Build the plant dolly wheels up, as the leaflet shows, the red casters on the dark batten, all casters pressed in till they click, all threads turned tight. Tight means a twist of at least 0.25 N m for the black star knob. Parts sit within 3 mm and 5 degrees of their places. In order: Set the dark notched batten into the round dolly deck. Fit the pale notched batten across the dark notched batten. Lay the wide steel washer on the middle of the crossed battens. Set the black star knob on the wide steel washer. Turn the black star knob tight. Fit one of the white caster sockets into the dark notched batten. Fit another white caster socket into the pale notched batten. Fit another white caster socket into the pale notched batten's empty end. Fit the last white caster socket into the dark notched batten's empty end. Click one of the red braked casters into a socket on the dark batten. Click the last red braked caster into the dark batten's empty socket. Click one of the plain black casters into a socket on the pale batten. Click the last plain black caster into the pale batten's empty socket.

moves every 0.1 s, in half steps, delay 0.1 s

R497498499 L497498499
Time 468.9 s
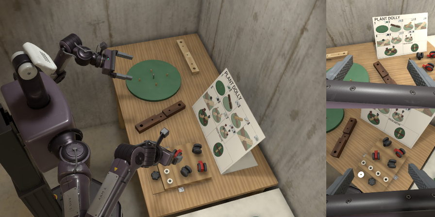C552 R513775415538576553583497445110e450738316 L474764517593536506503509400110e374797538

R497494499 L497494499
R497484499e504486500 L496484502e499488498
R498472501e503470501 L496472502e497476495
R496460502e503460501 L497460499e499462498
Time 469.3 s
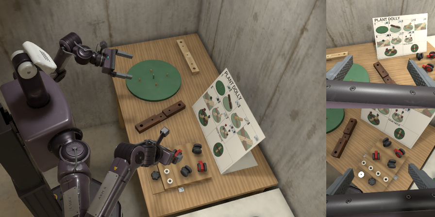C552 R513772415538576553583497445110e450737316 L474762517593536506503509400110e374796539

R496450500e507458501 L497450499e506450508
R497446499e508458503 L497446499e506446513
R498452501e505460502 L497454499e503454505
R498458501e504460500 L497460499e500460500
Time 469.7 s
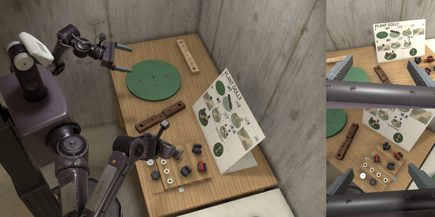C552 R513762415538576553583497445110e450728316 L474751517593536507503510401110e375785540

R497460499e503460501 L496460500e499462498
R497460499e503460501 L496458500e499462498
R496456500e503460501 L497456499e500458500
R496456500e503458501 L497456499e502458499
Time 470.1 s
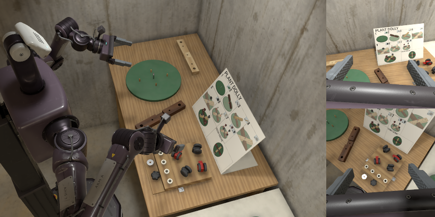C552 R513753415538576553583497445110e450719316 L474742517593536506503509400110e375776540

R497458499e503456501 L496458500e501462497
R497460499e503458501 L496460500e500464496
R497460499e503458501 L497460499e502464495
R496466500e500458500 L498464501e496470488
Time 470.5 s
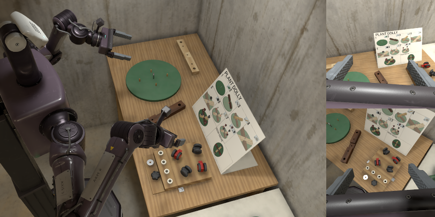C552 R513744415538576553583497445110e450710316 L474733517593536506503509400110e375767540

R496476502e500466500 L498476501e492482488
hold
hold
R497498499
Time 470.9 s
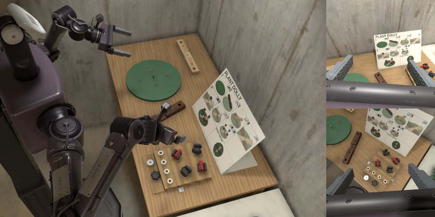C552 R513740415538576553583497445110e450703316 L474730517593536506503509400110e374762538

hold
hold
B500500499
B502502494
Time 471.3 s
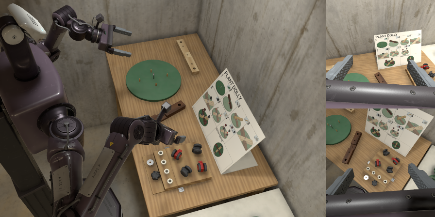C552 R513740415538576553583497445110e449703316 L474729517593536506503509400110e374762539

L496498500 B504506485
B507510475
B509514465
B512518456
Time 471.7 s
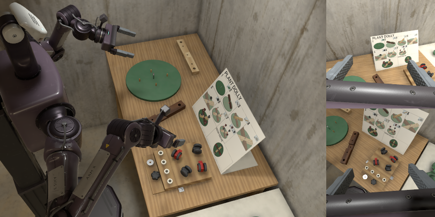C552 R512740412540576551580497440110e445703316 L479729515593536501498510400110e379762542

B515521448
B517523441
B519525435
B520526430
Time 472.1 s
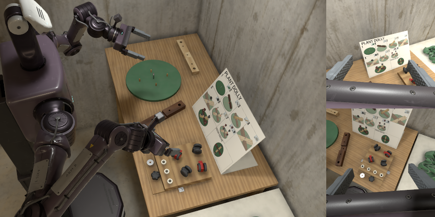C552 R509740403548576543569497428110e428703320 L493729511592536486481509402110e397762553

B522528425
R498498501 B522529422
B523530420
B523530421
